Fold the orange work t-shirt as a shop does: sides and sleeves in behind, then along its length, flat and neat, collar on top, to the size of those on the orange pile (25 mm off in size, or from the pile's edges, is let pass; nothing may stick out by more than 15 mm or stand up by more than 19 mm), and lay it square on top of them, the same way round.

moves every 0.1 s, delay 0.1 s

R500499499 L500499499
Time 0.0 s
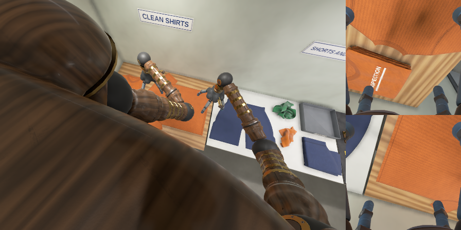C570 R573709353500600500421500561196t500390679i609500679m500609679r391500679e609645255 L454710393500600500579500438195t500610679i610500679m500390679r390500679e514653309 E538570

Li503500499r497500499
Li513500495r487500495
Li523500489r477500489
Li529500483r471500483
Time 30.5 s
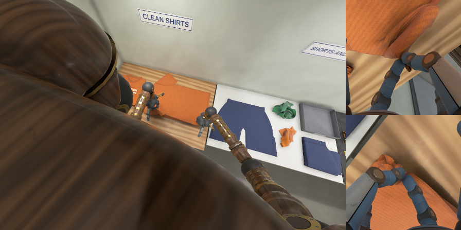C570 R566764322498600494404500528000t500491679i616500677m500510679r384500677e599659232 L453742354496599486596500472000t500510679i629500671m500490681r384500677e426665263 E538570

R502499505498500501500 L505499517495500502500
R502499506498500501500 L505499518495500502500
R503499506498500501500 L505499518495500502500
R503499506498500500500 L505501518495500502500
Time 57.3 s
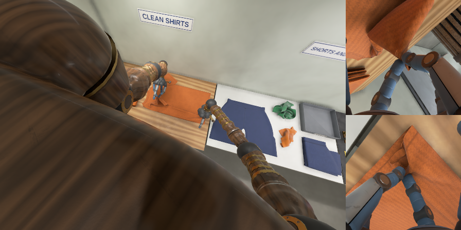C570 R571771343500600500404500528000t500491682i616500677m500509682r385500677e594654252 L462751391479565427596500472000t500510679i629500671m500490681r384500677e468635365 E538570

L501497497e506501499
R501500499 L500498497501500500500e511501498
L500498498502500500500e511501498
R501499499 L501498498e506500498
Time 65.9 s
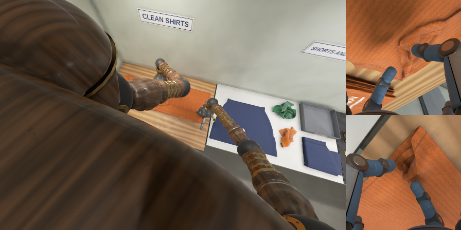C570 R574772346500600500404500528045t500468679i646500658m500532679r355500658e594653255 L468753408492596473596500472046t500533679i644500659m500467679r354500658e510640340 E538570

L501496502504500499500
L500496501504500499500
L501496501504500499500
L501497500503500499500
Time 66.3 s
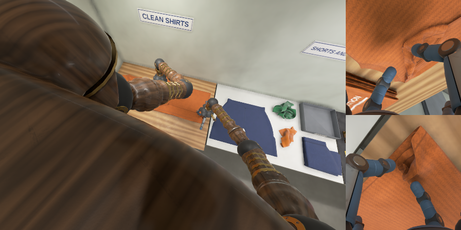C570 R574772346500600500404500528045t500468679i646500658m500532679r355500658e594653255 L468752410494598480596500472046t500533679i644500659m500467679r354500658e513640338 E538570

L501498500502501499500
hold
hold
hold
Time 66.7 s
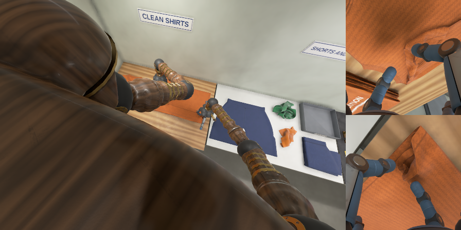C570 R574772346500600500404500528045t500468679i646500658m500532679r355500658e594653255 L468751411495598483596500471046t500533679i644500659m500467679r354500658e514640336 E538570

R499498499 L499499496501500500500t500505500m500495500
R497497499 L497500493
R496497499 L495501490501501500500
R495497499 L494502489t500501500
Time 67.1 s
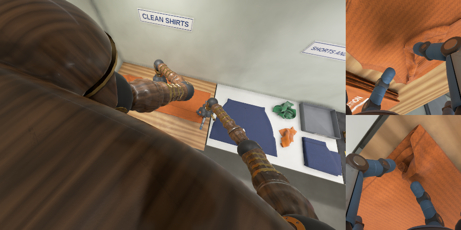C570 R573771346500600500404500528045t500468679i646500658m500532679r355500658e594653255 L467752409495599484596500471054t500537679i644500659m500463679r354500658e514641335 E538570

R494496500 L494503488501501499500
R493496501 L494503487502501499500
R493496501 L492504486502501500500
R492496500 L492504485501502500500
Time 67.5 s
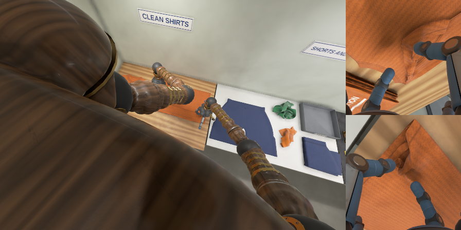C570 R571770347500600500404500528045t500468679i646500658m500532679r355500658e594653256 L465754405496599486595500469055t500537679i644500659m500462679r354500658e515643331 E538570

R492496501 L491504484501502499500
R491497501 L490505482502502499500e500504490
R490497502 L489506481502502499500
R489498502 L490506481502502499500
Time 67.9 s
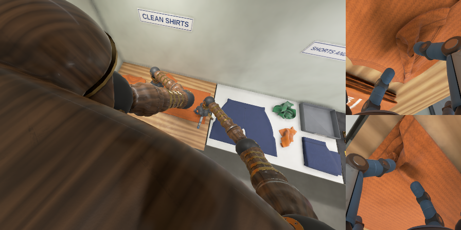C570 R567769348500600500404500528045t500468679i646500658m500532679r354500658e592653257 L460756398496599489594500466055t500537679i644500659m500462679r354500658e515646325 E538570

R489499502 L489507480502502499500
R488499502 L489507480502502500500
R488500503 L489507479502502500500
R489502503 L489508479502502499500
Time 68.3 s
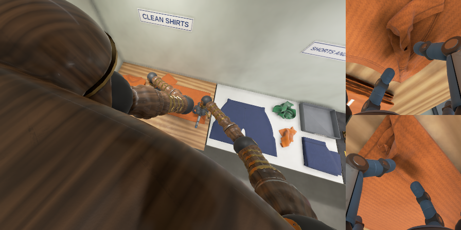C570 R562769350500600500404500528045t500468679i646500658m500532679r354500658e590652260 L455760390497600492593500463055t500537679i644500659m500462679r354500658e514650318 E538570

R490503502 L489509480502502499500
R491504501 L490509481502502499500
R493505501 L491510482501502499500
R494506501 L492511484501502499500
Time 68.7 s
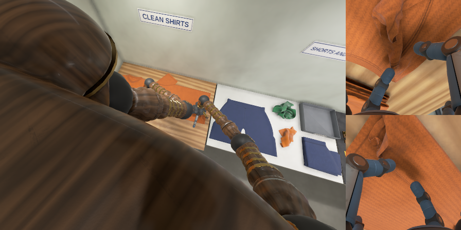C570 R558771351500600500404500528045t500468679i646500658m500532679r354500658e587652263 L451764382498600496592500460055t500537679i644500659m500462679r354500658e513653312 E538570

R495506500 L493512486502502500500
R496507500 L495512489502502500500
R498507500 L497511491
R498506499 L498512493501501499500
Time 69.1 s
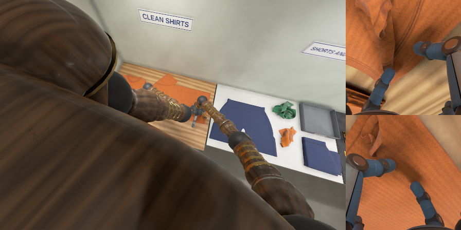C570 R556774352500600500404500528045t500468679i646500658m500532679r354500658e583651266 L448770377499600498591500458055t500537679i644500659m500462679r354500658e511655308 E538570

R499505499 L499512495502502499500
R499505499 L499510495
R500504499 L500508496
R499503499 L501506497501501500500
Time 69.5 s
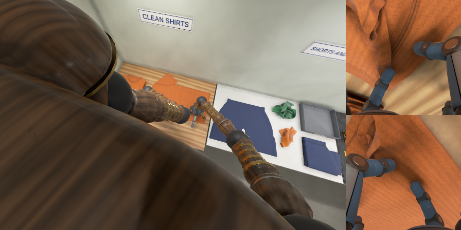C570 R555777353500600500404500528045t500468679i646500658m500532679r354500658e581651268 L447775375500600499590500456055t500537679i644500659m500462679r354500658e509657306 E538570

L500503498
hold
hold
hold
R501499498 L501499500
